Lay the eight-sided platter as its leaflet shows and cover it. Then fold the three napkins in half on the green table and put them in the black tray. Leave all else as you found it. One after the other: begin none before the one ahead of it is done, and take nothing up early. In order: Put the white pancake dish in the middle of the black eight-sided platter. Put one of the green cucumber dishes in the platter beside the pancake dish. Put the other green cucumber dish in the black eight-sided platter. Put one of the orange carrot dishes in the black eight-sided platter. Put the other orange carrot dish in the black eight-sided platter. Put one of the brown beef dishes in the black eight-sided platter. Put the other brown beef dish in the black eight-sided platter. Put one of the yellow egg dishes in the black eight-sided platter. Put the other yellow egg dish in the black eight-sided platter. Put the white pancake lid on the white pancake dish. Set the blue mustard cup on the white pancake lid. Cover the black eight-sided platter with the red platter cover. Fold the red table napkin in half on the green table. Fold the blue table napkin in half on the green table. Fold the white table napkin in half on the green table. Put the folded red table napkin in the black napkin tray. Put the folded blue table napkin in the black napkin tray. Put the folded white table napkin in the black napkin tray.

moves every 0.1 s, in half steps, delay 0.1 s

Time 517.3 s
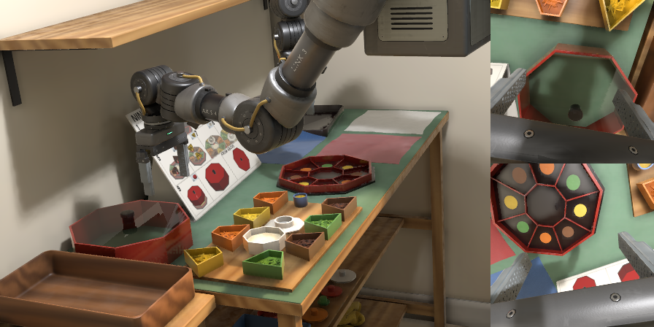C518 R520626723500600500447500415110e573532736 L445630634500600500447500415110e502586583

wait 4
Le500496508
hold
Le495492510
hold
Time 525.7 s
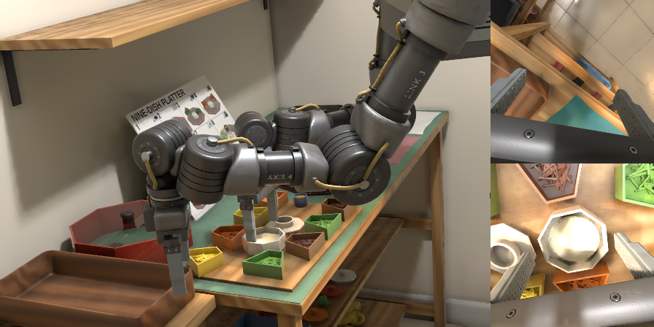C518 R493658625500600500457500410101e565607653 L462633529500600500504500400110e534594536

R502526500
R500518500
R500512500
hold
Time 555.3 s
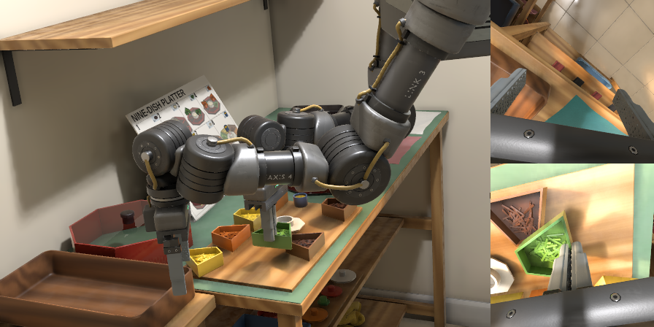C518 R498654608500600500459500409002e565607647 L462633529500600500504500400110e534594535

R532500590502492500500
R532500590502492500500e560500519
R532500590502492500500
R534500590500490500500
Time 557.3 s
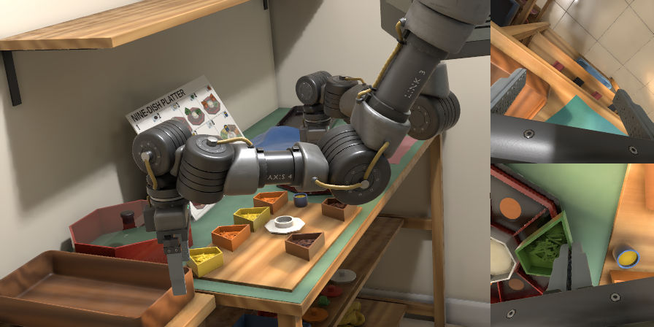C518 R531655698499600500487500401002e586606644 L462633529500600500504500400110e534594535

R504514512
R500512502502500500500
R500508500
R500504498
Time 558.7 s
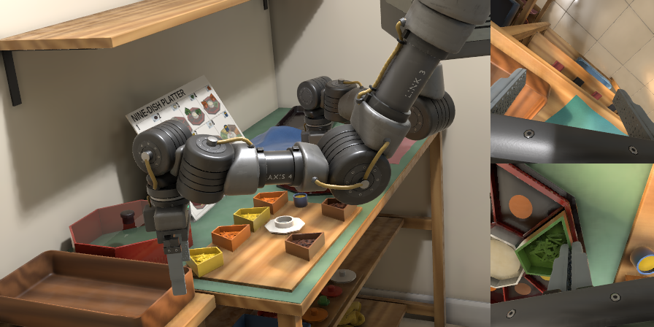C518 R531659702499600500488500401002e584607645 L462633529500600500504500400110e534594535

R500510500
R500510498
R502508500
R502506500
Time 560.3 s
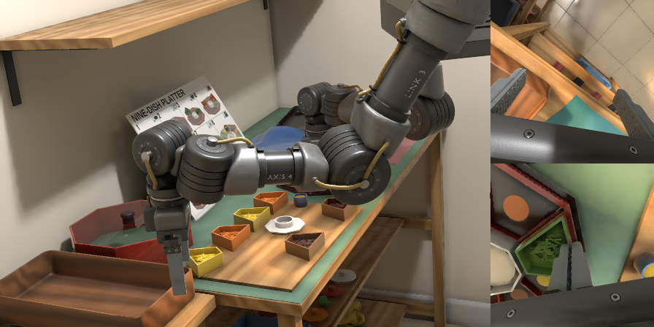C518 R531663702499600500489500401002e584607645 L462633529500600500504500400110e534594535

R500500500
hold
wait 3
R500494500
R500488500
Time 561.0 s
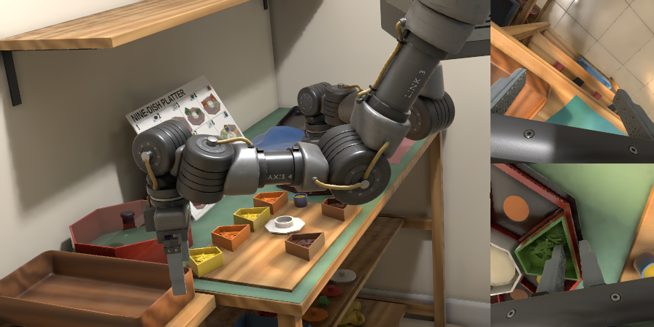C518 R531663702499600500489500401019e584607645 L462633529500600500504500400110e534594535

R500482498500502500500
R497478496500506500500
R493478495500512500500
R491482491500520500500
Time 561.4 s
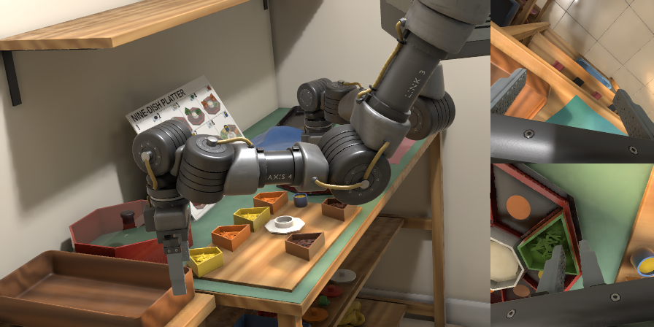C518 R531660702499600500488500401019e584607645 L462633529500600500504500400110e534594535

R486488488500528500500
R484494486500532500500
R482500485500536500500
R482502485498536500500
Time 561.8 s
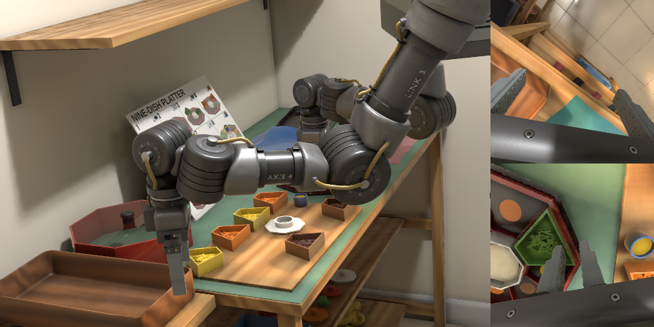C518 R528657700499600500470500405019e585607647 L462633529500600500504500400110e534594535

R482500485498536500500
R482498485500536500500
R481500483500536500500
R481500483500536500500
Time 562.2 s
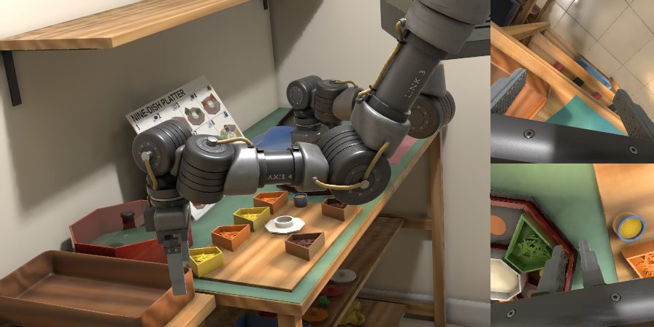C518 R524657697500600500446500416019e586607649 L462633529500600500504500400110e534594535

R479500483500538500500
R482498485500536500500
R482500485498536500500
R482500485500536500500
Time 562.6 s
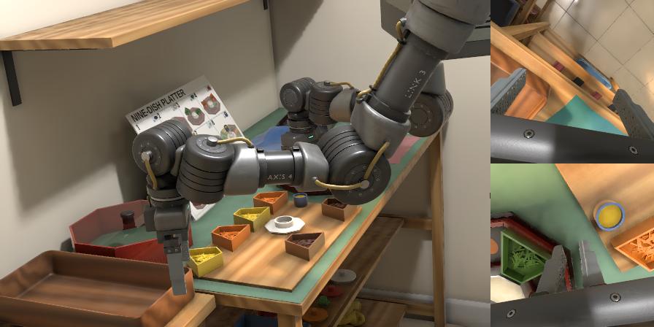C518 R520657693500600500426500433019e586607653 L462633529500600500504500400110e534594535

R481500483500536500500
R481500483500536500500
R481500483498536502500
R482498485500536502500
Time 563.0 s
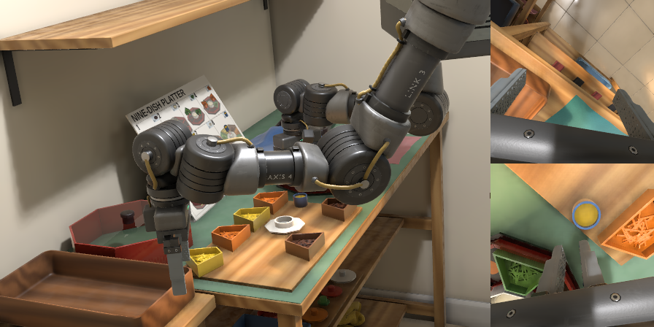C518 R516657690500600500411500454019e585607656 L462633529500600500504500400110e534594535

R481498483500536500500
R482500485500538500500
R482500485498536500500
R482500485500536500500
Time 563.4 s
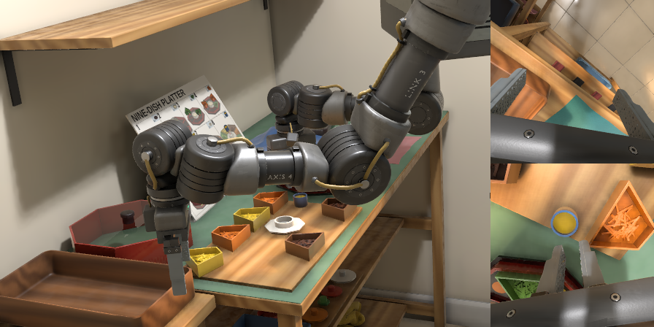C518 R513657686500600500402500479019e584607658 L462633529500600500504500400110e534594535

R481500483500536500500
R481500483500536500500
R481500483498536500500
R482500485500536500500
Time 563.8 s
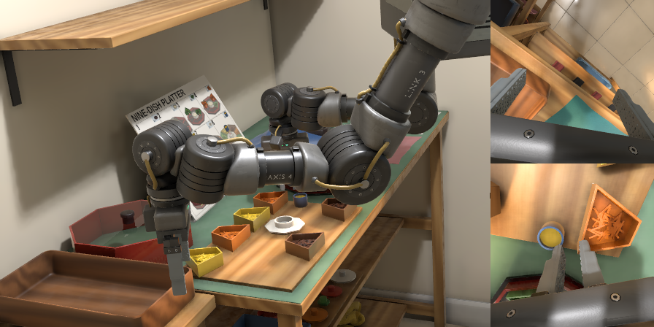C518 R509657683500600500400500501019e581607661 L462633529500600500504500400110e534594535

R481500483500538500500
R482500485500536500500
R484500486500530500500
R486500488500526500500
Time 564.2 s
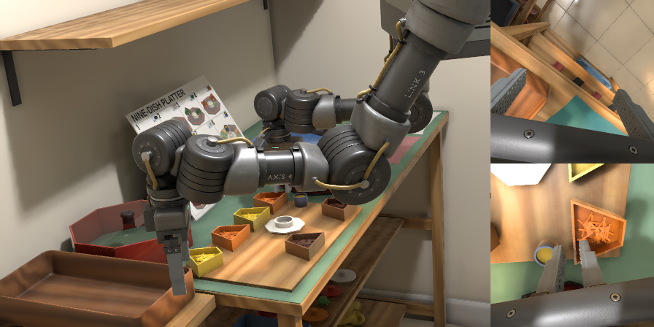C518 R505657680500600500405500530019e578607663 L462633529500600500504500400110e534594535

R491502491500518500500
R495502497500510500500
hold
hold
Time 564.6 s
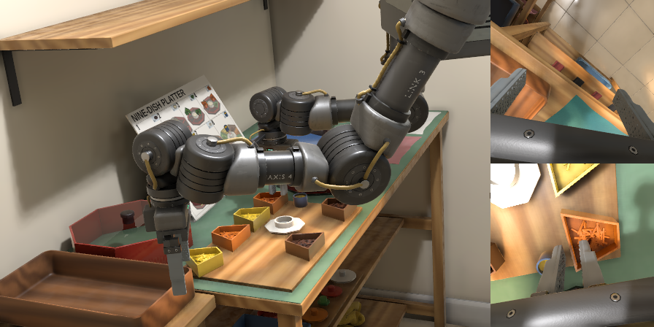C518 R503657678500600500410500543019e576607664 L462633529500600500504500400110e534594535

hold
R502502500
R504504499
R504508499
R504510497
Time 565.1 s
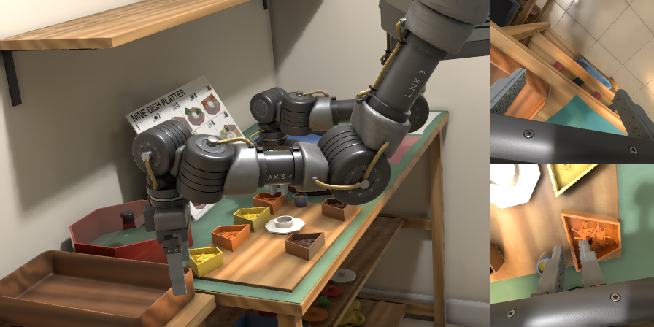C518 R503658678500600500410500543019e576607664 L462633529500600500504500400110e534594535

R504512497
R502512500
R502512500
R500510500
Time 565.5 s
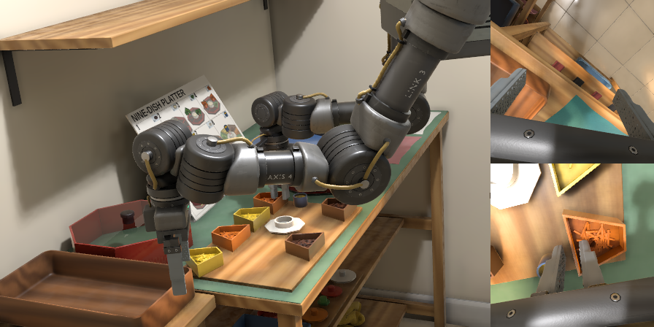C518 R504660678500600500410500543019e577607662 L462633529500600500504500400110e534594535

R500510500
hold
R500504500
hold
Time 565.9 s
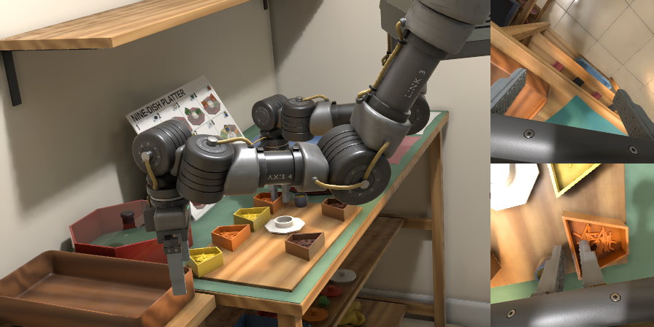C518 R504662678500600500410500543019e576607660 L462633529500600500504500400110e534594535

hold
hold
R500500500500500500481
hold
hold
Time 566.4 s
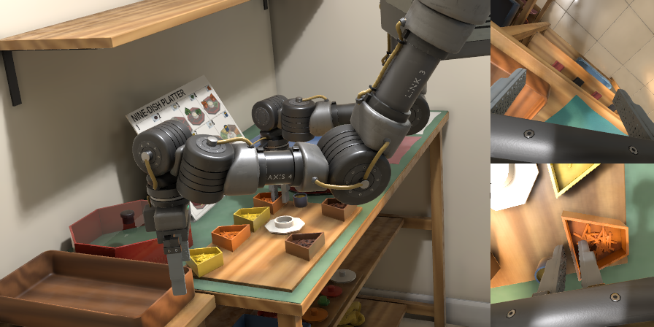C518 R504662678500600500410500543010e576607660 L462633529500600500504500400110e534594535

hold
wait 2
R500496500
R500492500
R502484500
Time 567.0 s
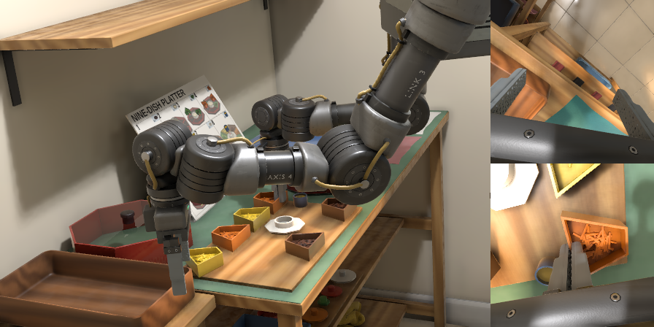C518 R503662678500600500410500543002e576607660 L462633529500600500504500400110e534594535

R502478500
R500472502
R501472508498496500500
R503476520498490500500
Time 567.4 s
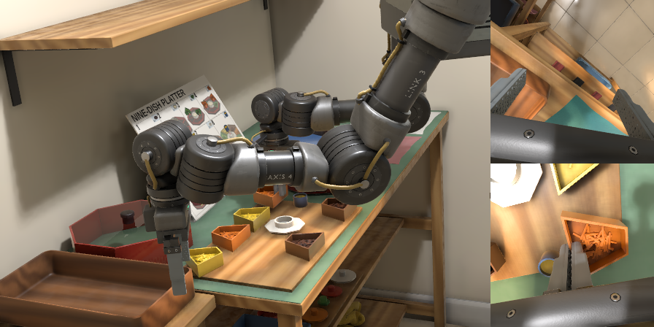C518 R504657678500600500410500543002e577607664 L462633529500600500504500400110e534594535

R505482534500484500500
R509488547502476500500
R511494559500470500500
R514498567500466500500
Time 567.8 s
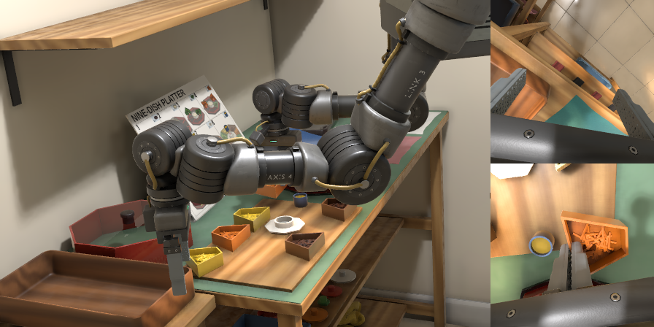C518 R505654686500600500405500530002e577607665 L462633529500600500504500400110e534594535

R512500569500464502500
R512500569502464502500
R512500569502464500500
R512500569502464500500
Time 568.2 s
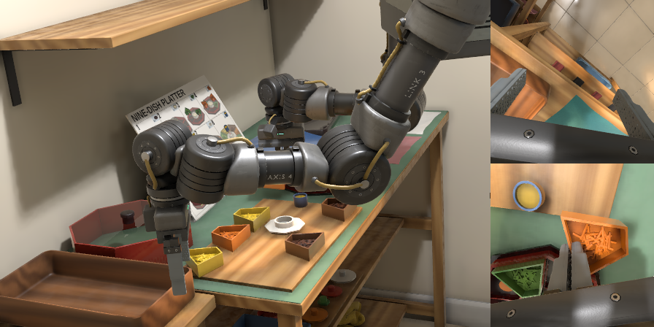C518 R508654699499600500400499506002e575607664 L462633529500600500504500400110e534594535

R514500569500464500500
R513498561500464500500
R510498553502464500500
R508498541502464500500
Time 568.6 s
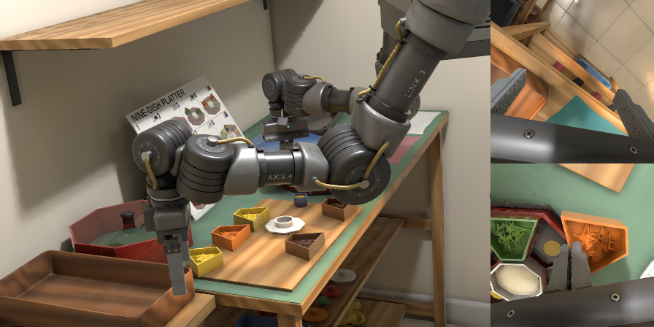C518 R510654713500600499402499480002e571607665 L462633529500600500504500400110e534594535

R507500531500464500500
R506500525500464500500
R503498522502464500500
R503498522502464500500
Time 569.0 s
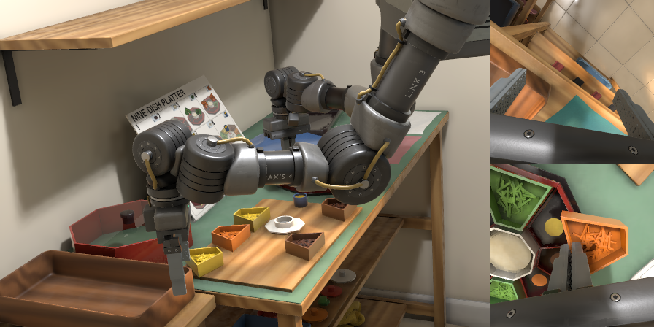C518 R512654719500600500411500455002e568606666 L462633529500600500504500400110e534594535

R504500524500464500500
R504500524500464500500
R506498523500464500500
R505498521500464500500
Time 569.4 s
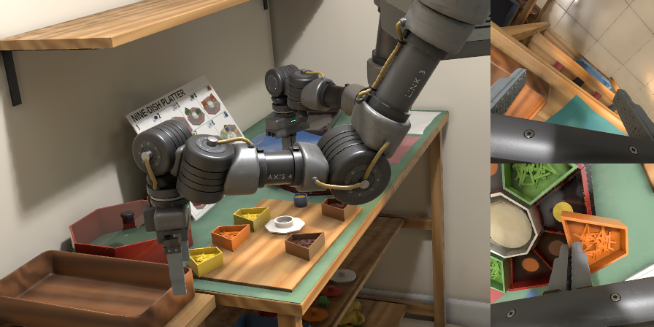C518 R512654724500600500425500434002e566606668 L462633529500600500504500400110e534594535

R505498521500464500500
R504500524500464500500
R506500523500466500500
R504500524500466500500
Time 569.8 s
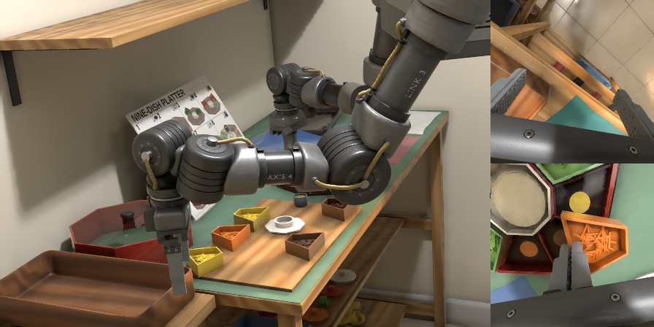C518 R513654729500600500445500417002e563605669 L462633529500600500504500400110e534594535

R504498524500464500500
R505498521500464500500
R505498521500464502500
R506498523500464502500
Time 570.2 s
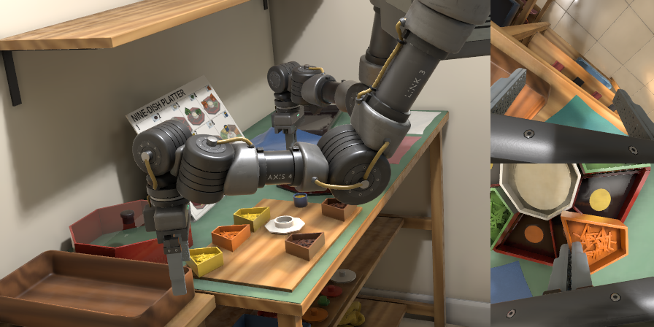C518 R514654733500600500467500406002e561604672 L462633529500600500504500400110e534594535

R504500524500464500500
R504500524502464500500
R506498523502464500500
R505498521500464500500
